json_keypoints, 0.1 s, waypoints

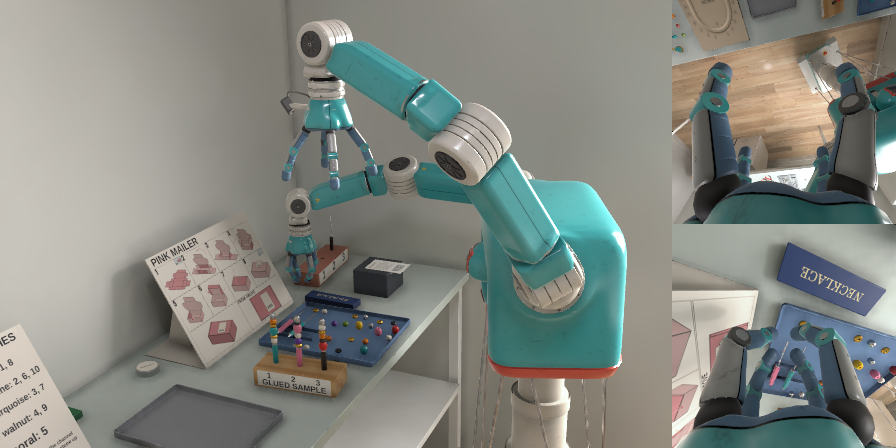R 603 -409 921, 0 0 -100, -70 71 0, 24, tips 0 -18 123, 19 0 123, 0 19 123, -19 0 123. L 401 289 1399, 1 0 -100, 25 -97 1, 126, tips 0 73 123, 73 0 123, 0 -73 123, -73 0 123. Base. Camera 203 1512 1713, 15 -94 -31, -99 -14 -4
{"right": {"points": [602.6, -408.6, 1041.2, 618.1, -424.3, 921.2, 587.2, -392.8, 921.2], "thumb": [0.0, -18.4, 123.2], "index": [18.8, 0.0, 123.4], "middle": [0.0, 19.0, 122.9], "ring": [-18.8, 0.0, 122.8]}, "left": {"points": [399.7, 289.3, 1518.8, 419.3, 218.0, 1399.3, 382.6, 359.4, 1398.3], "thumb": [0.0, 72.7, 123.1], "index": [72.8, 0.0, 123.1], "middle": [0.0, -72.8, 123.1], "ring": [-72.8, 0.0, 123.1]}, "base": [0.0, 0.0, 0.000]}

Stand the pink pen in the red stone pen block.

{"right": {"points": [607.5, -386.0, 1034.5, 622.4, -389.7, 913.5, 594.7, -356.1, 916.9], "thumb": [0.0, -18.3, 123.0], "index": [18.7, 0.0, 123.5], "middle": [0.0, 19.1, 122.9], "ring": [-18.2, 0.0, 122.7]}, "left": {"points": [400.8, 288.4, 1518.9, 419.7, 217.9, 1398.8, 383.0, 359.3, 1398.9]}, "base": [0.1, -0.1, 0.001]}
